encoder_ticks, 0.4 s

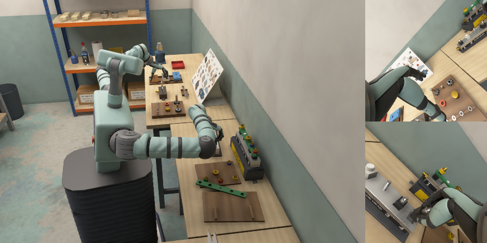R joints 91 40 -72 105 88 -115 135, 541 -47 99, 0 0 -100, 97 -25 0, 17, tips 12 25 104, 17 54 105, 3 54 105. L joints -26 85 71 127 126 -104 60, 351 423 265, 0 0 -100, -100 0 0, 81, tips 13 10 103, 18 -89 104, 3 -90 105. Torso joints 194. Base. Camera 57 -1152 1002, 22 80 -55, 96 -28 -1
3078,2500,1226,3239,3047,738,3585,17,12,25,104,17,54,105,3,54,105,1747,3013,2854,3488,3479,870,2730,81,13,10,103,18,-89,104,3,-90,105,194,0,0,2048

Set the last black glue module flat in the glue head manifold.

3073,2501,1230,3240,3046,745,3574,2,13,45,97,17,42,101,3,46,102,1747,3013,2854,3488,3479,871,2730,81,13,10,103,18,-89,104,3,-90,105,194,0,0,2048
